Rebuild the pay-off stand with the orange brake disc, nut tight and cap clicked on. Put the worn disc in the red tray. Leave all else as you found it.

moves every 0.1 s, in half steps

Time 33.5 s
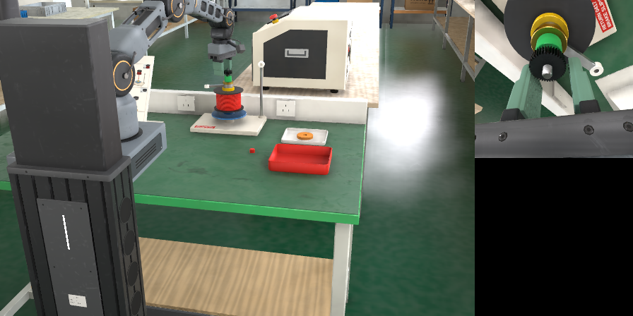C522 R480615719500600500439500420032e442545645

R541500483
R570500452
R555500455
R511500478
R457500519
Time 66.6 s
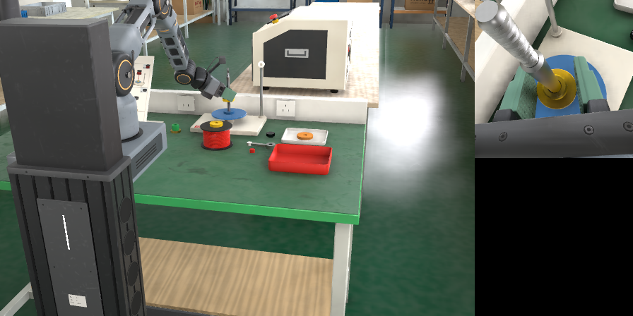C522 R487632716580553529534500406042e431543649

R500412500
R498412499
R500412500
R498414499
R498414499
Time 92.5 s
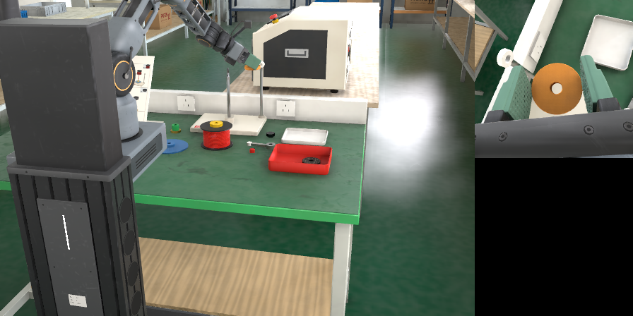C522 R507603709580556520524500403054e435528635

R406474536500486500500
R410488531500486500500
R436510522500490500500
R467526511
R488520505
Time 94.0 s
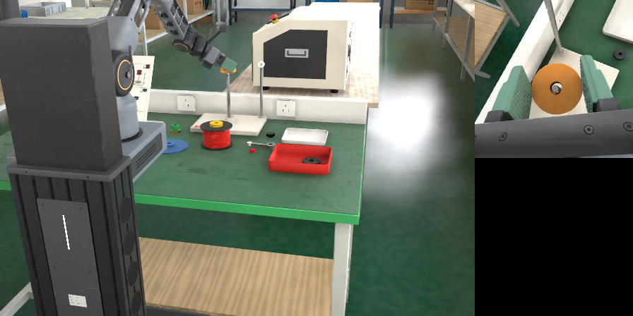C522 R488609716578556528533500406054e428528638

R500542500
R500552500
R500558500501498498500
R502574501
R500584500501500498500
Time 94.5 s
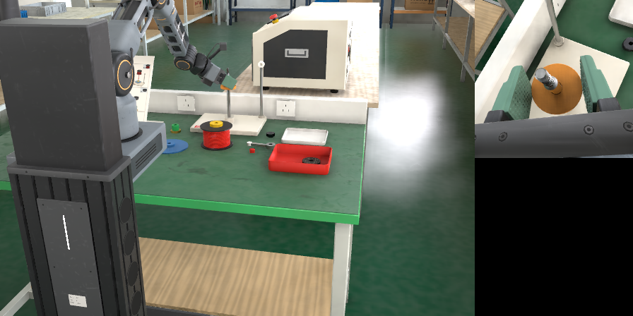C522 R487625716578555528534500406054e430536644

R500590500500500497500
R500588500501500496500
R500584500
R500576500501500498500
R500554500
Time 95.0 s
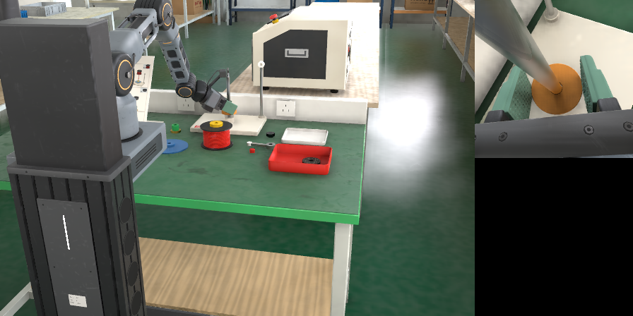C522 R487648716580553528533500406054e432552653

R500530500500500500518
R500512500
hold
hold
hold
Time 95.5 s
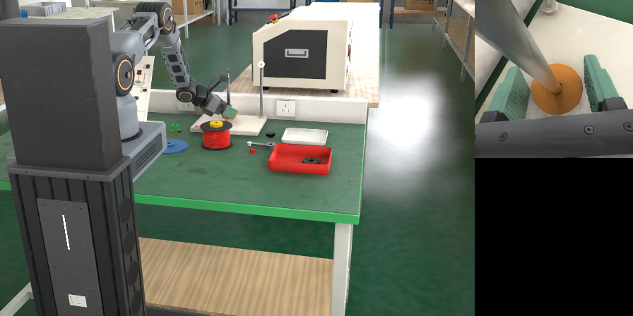C522 R487651716580553528533500406066e432556654

hold
hold
hold
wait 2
R481486492
R460470482500500500484
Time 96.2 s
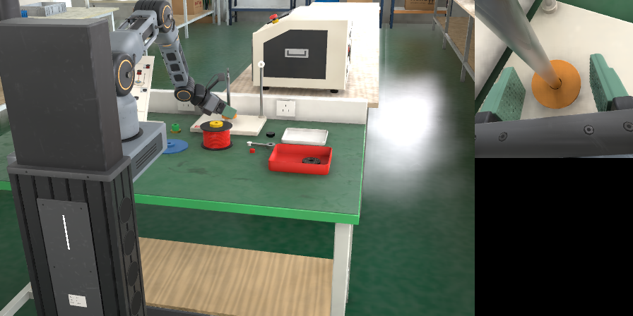C522 R485648715580553528534500406072e431554653

R451452468500502500500
R454442455500504500500
R460434442500508500500
R464432432500510500500
R456446425500512500500
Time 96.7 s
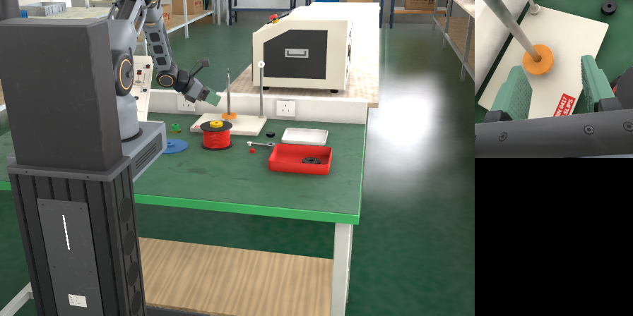C522 R473632700581553525528501404056e424535645

R446468422498512499500
R435498426497512500500
R429522432499512502500
R426540439500512500500
R423550445498510499500
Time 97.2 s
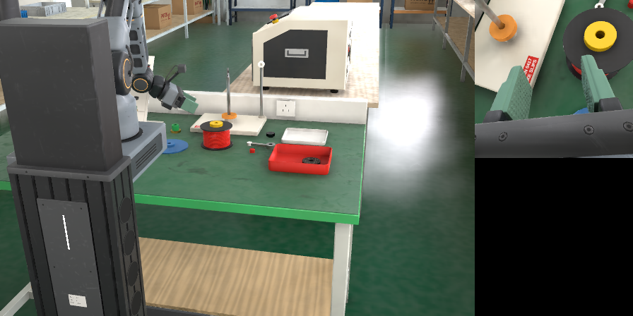C522 R454635681583553516518501402056e413529642

R422554449498510499500
R421554451500510500500
R421552451499510502500
R423550455499508502500
R435540465500508500500
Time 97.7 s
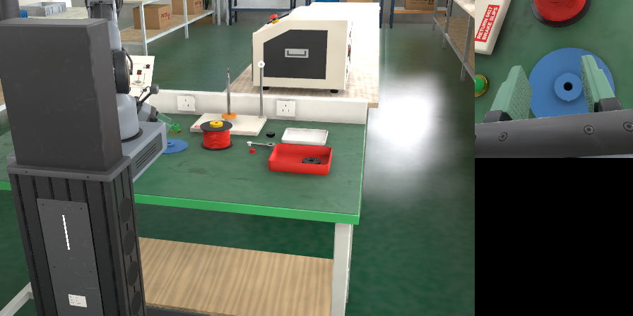C522 R433649669585553509511500401056e396538648

R453528475
R475516486
R491506495499502502500
hold
hold
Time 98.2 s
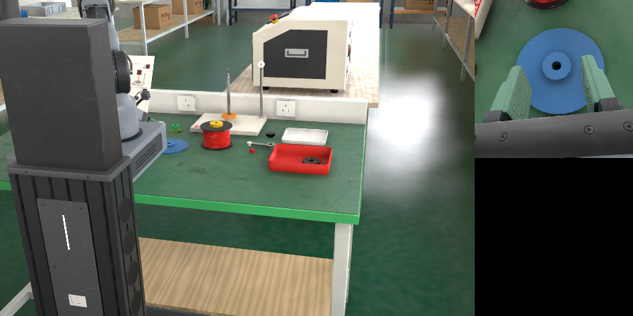C522 R428652666585553507508500400056e390542648

R510512501
R521526503
R529530503
R527526502
R526520501
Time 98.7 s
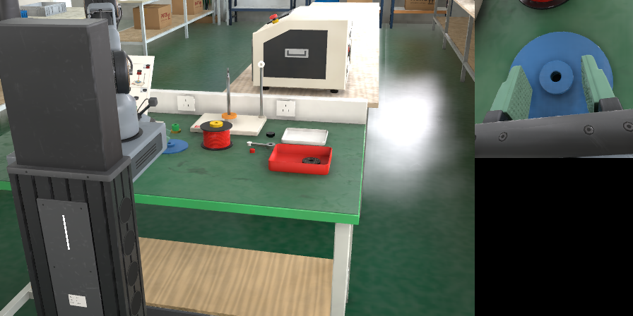C522 R434658667585553507508500400056e394547652

R523512501502500501474
R514506502
R507502501
hold
hold
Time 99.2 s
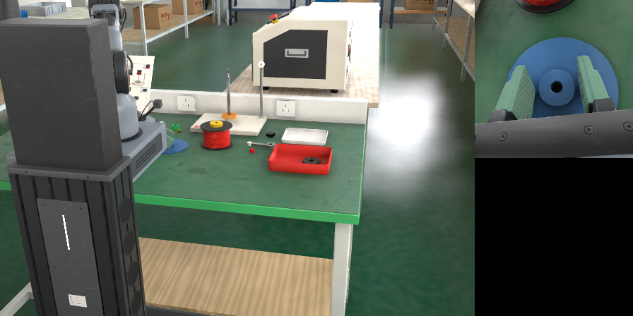C522 R437659667584553507508500400044e397548653

hold
hold
hold
hold
R502476501
R503448505500498500500
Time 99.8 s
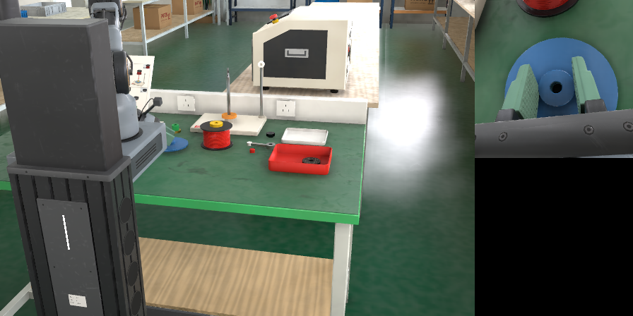C522 R437656667584553507508501400039e397546653

R511426512
R520416523498496499500
R527410533498494499500
R531408540501492498500
R535408543501492498500
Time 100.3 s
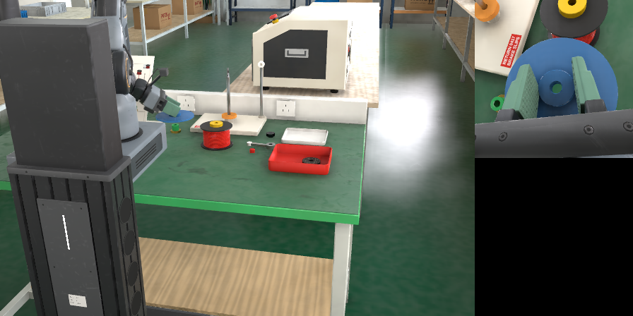C522 R444632675584553512514500401039e404528641

R535406543500492500500
R535406543500492500500
R533408541501492498500
R533408541501492498500
R535410543501492498500
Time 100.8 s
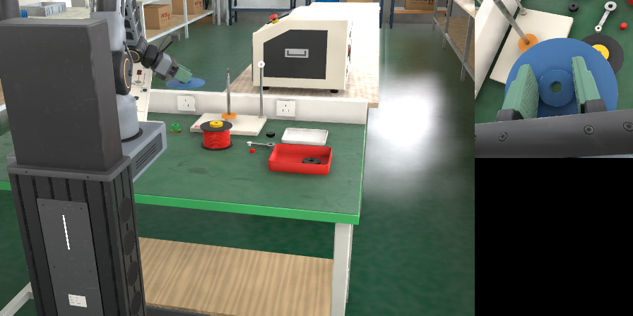C522 R453607687583553518521500402039e410515626

R538426538500494500500
R543446536500494500500
R559470545501492498500
R575488557501492498500
R582500565500492500500
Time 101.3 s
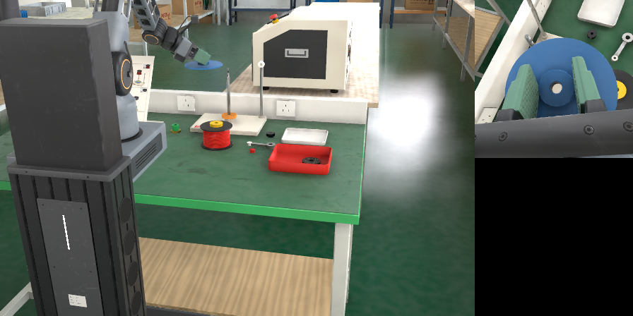C522 R469597700581553523528500404039e416514624

R579500568500492500500
R576500568501492498500
R570504563501492498500
R550516543500494500500
R526526522
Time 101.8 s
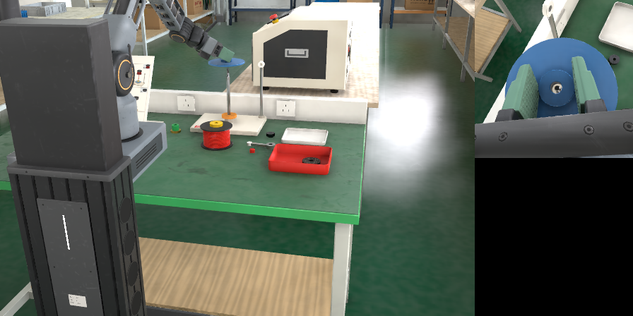C522 R487599715580554528533500406039e426523634

R508520509
hold
hold
hold
hold
R498508499
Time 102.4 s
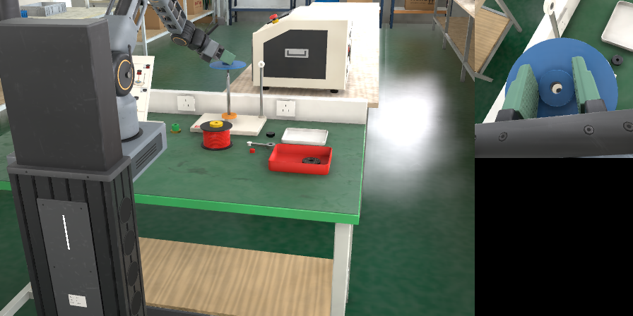C522 R487601716580553528533500406039e426525636

R498516499
R498522499
R500526500
R500532500
R500538500
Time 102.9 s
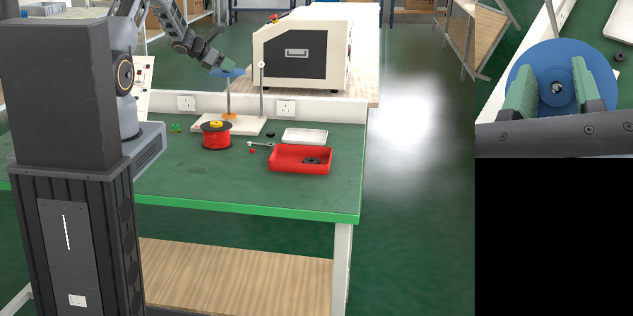C522 R487609716580553528533500406039e427528639

R500542500
R500550500
R500566500
R500580500
R500588500
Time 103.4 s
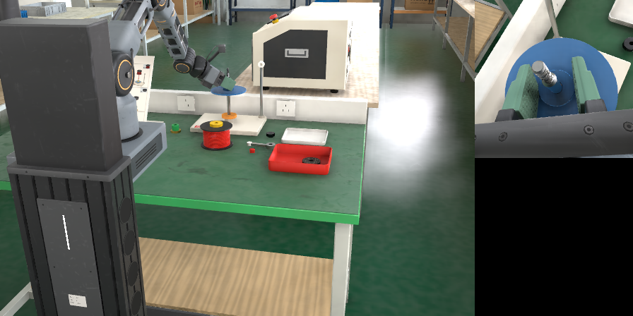C522 R487627716580553528533500406039e429537645

R500588500
R500584500
R500574500
R500552500
R500532500500498500517
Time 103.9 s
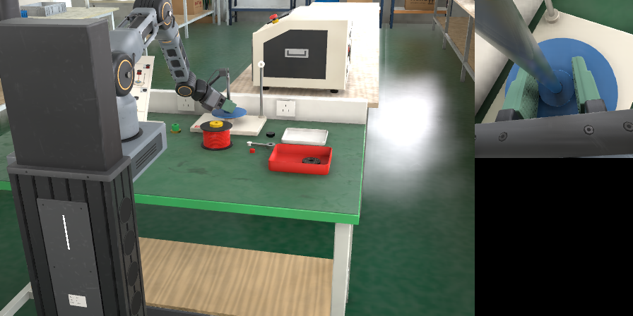C522 R487646716580553528534500406039e432552652

R500512500
R500504500500500500500
hold
hold
hold
hold
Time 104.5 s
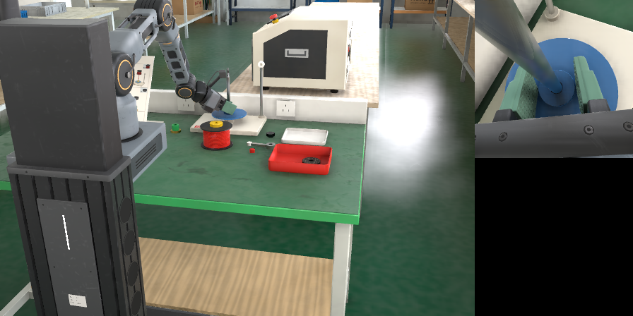C522 R487647716580553529534500406047e432553653

hold
hold
hold
R479488490
R459470481500500500504
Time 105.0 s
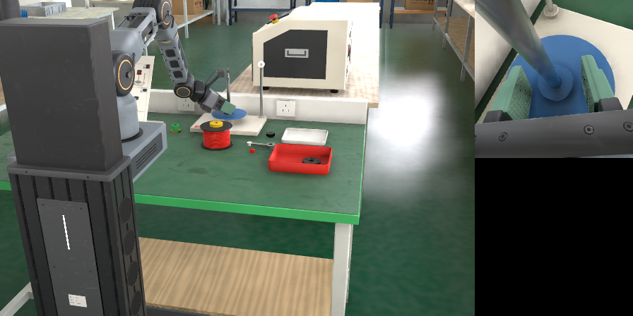C522 R484645715580553529534500406056e431551652

R451448471
R456434459
R456428449
R450430444
R433452443
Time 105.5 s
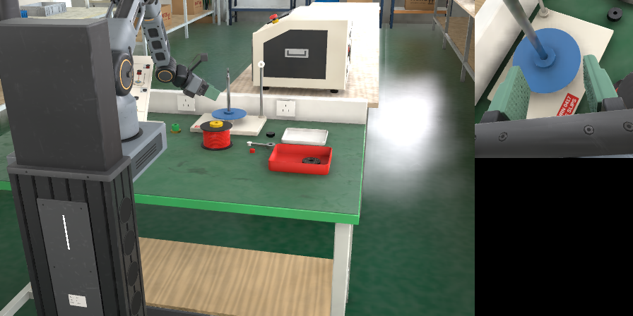C522 R471628702580553529534500406060e423532643

R418476445
R410494449
R405504451
R404508452
R404510452
